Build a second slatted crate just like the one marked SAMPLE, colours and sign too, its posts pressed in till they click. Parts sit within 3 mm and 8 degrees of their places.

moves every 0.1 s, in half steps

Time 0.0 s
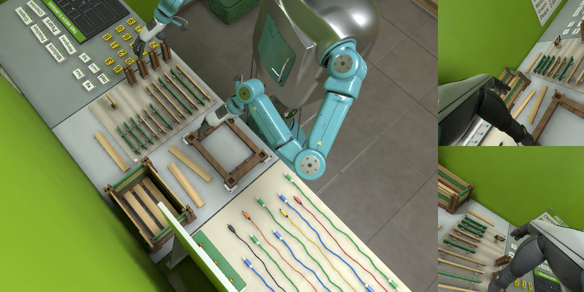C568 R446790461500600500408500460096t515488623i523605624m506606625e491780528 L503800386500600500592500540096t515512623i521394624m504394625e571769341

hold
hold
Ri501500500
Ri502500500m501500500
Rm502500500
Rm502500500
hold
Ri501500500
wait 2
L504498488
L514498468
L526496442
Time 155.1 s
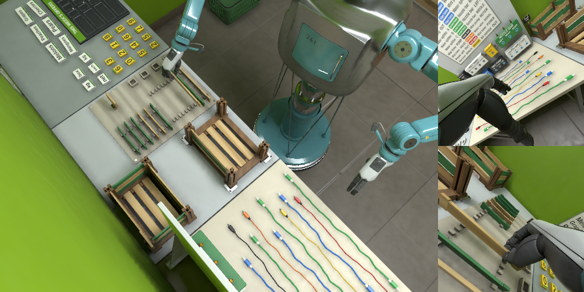C568 R459844469500600500424500435001t515540624i523556625m506556625e502776550 L626815344500600500565500576096t515512623i521394624m504394625e711756384

R566432447e492490491
R572442441499500498500e489502478
R576452436499500498500
R579460434499500498500
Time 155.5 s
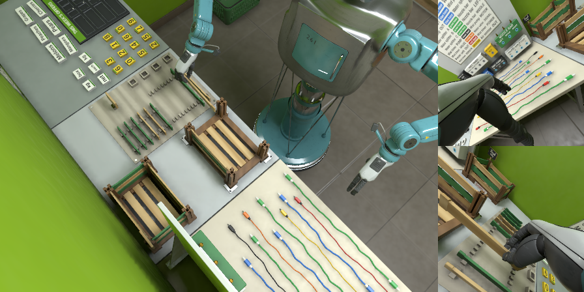C568 R475832456501600499424500435001t515540624i523556625m506556625e500776546 L626815344500600500565500576096t515512623i521394624m504394625e711756384

R581466433499500498500
R584470434499500498500
R584474431
R584480431499500498500
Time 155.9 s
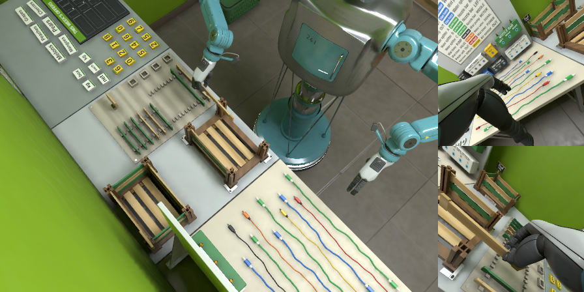C568 R492826441501600498424500435001t515540624i523556625m506556625e498785533 L626815344500600500565500576096t515512623i521394624m504394625e711756384

R584486431498498497500t501515494i499492497e501536413
R586492430e507534407
R586500430497500499500e516536402
R581510433e523534409
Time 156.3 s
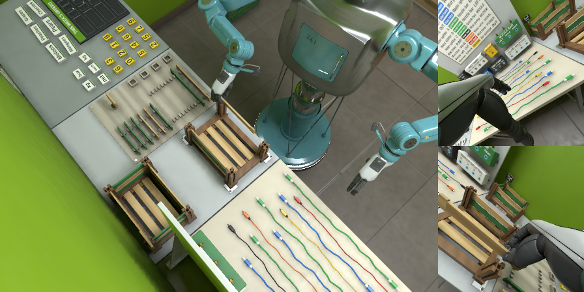C568 R511825427503600497424500435001t515540624i524555625m506556625e500793513 L626816344500600500565500576096t515512623i521394624m504394625e711756384

R559518451
R535522472
R516518488499498498500
R504508495
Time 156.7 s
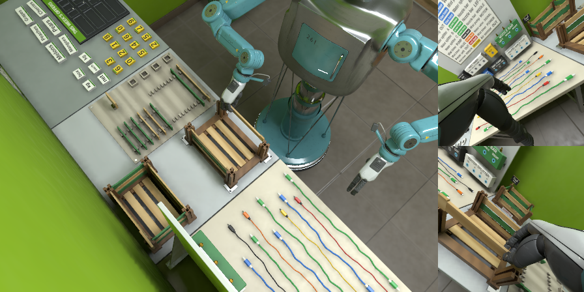C568 R517829421503600497424500435001t515540624i524555625m506556625e504797504 L626815344500600500565500576096t515512623i521394624m504394625e711756384

hold
hold
hold
R504506502492500502500
R505512504486502504500
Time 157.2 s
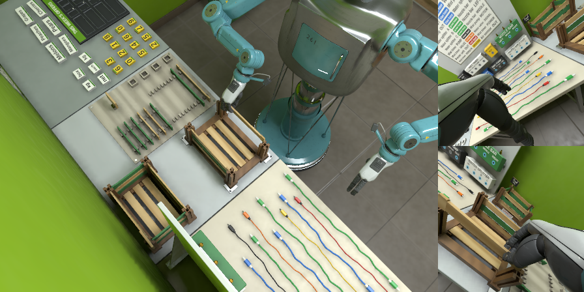C568 R518830421502600493424497435001t515540624i524555625m506556625e504798505 L626815344500600500565500576096t515512623i521394624m504394625e711756384

R503516505490502503500
R501516502
R498514501
R497512502
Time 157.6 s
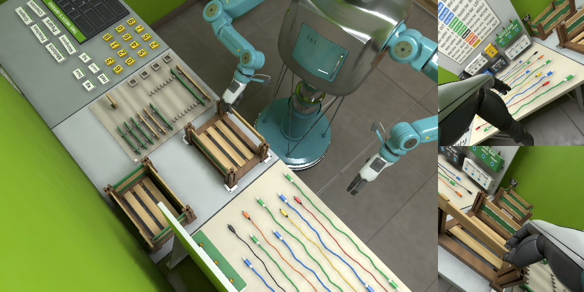C568 R518833421501600490424494435001t515540624i524555625m506556625e505800508 L626815344500600500565500576096t515512623i521394624m504394625e711756384

R497510502501500502500
R500508500503500505500
R502506499
R502504499503500501500
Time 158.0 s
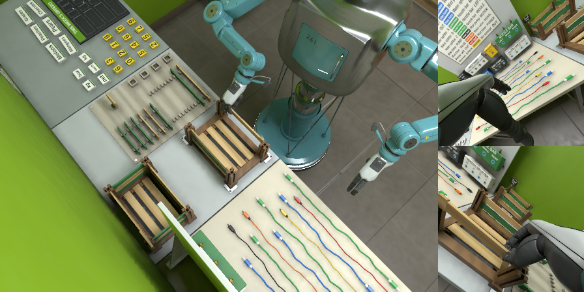C568 R518835422499600492424494435001t515540624i524555625m506556625e505800507 L626815344500600500565500576096t515512623i521394624m504394625e711756384

hold
hold
hold
R500506500501500502500
R501512502502500503500
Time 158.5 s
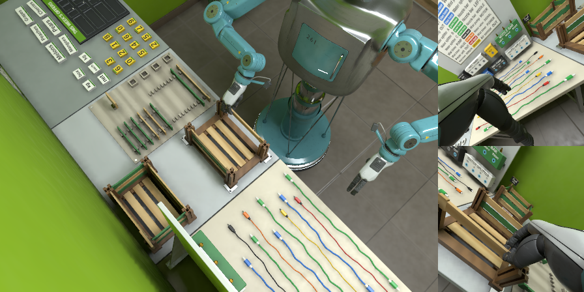C568 R518836422498600493424494435001t515540624i524555625m506556625e505801507 L626815344500600500565500576096t515512623i521394624m504394625e711756384

R503512501
R502506499
R501506497497500499500
R500510500
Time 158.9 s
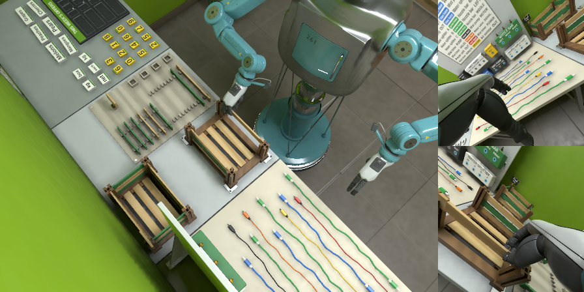C568 R518837422498600492424493435001t514540624i524555625m506556625e506802507 L626815344500600500565500576096t515512623i521394624m504394625e711756384

R499510503
R498508504
R497518502
R498534501
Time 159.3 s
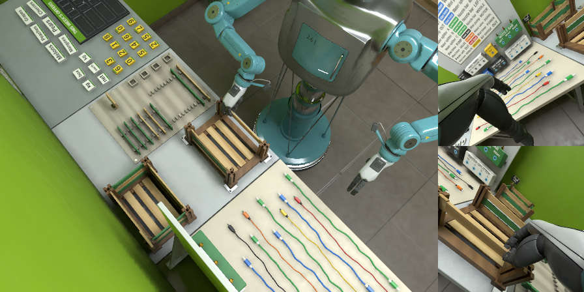C568 R518841422498600492424493435001t515540624i524555625m506556625e506802508 L626815344500600500565500576096t515512623i521394624m504394625e711756384

R498552501
R498564501e511516507
R500568500501500502500e510516506
R500564500
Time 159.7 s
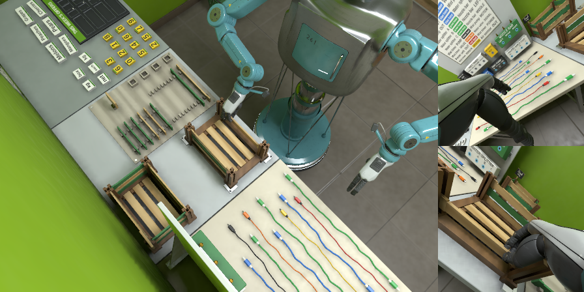C568 R518854422497600493424493435001t515540624i524555625m506556625e509806510 L626815344500600500565500576096t515512623i521394624m504394625e711756384

R498548501
R499530503t501511496i499493497m500495498
R499514503t500504499i500498499m500498499
Rt500499500i500501500m500501500
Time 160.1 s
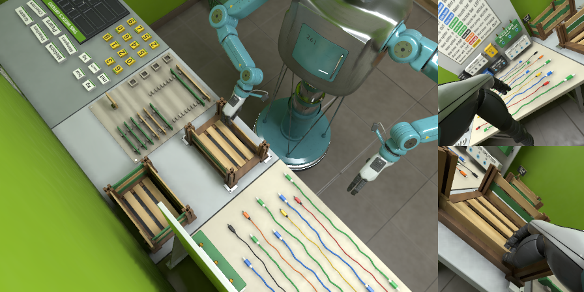C568 R518859422497600492424493435002t515539624i524556625m506556625e510808510 L626815344500600500565500576096t515512623i521394624m504394625e711756384

Rt500499500i500502500m500501500
Rt500498500i499502500m500502500
Rt500498500i500502500m500502500
Rt500496500i500504500m500504500
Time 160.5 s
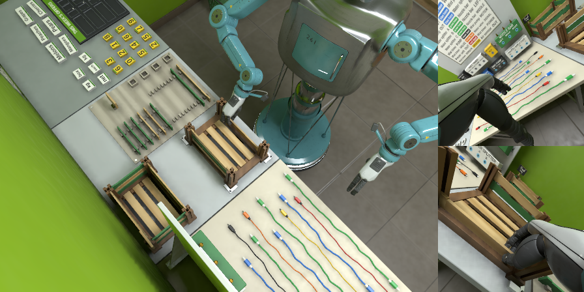C568 R517859422497600493424493435007t515537624i524559625m506559625e511808510 L626815344500600500565500576096t515512623i521394624m504394625e711756384

Rt500496500i500503500
Rm500502500
hold
hold
Rt501499500
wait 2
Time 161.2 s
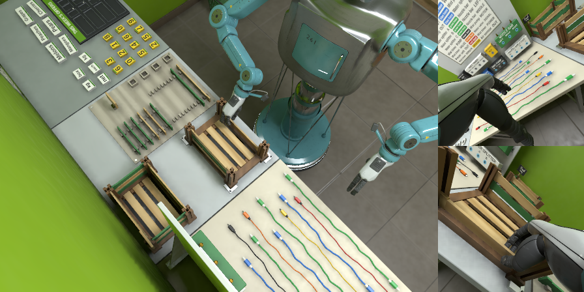C568 R517859422497600493424493435013t515532624i524561625m506561625e511808510 L626815344500600500565500576096t515512623i521394624m504394625e711756384

R502480499
R502456499m500501500
R499428498
R497406499e476468487
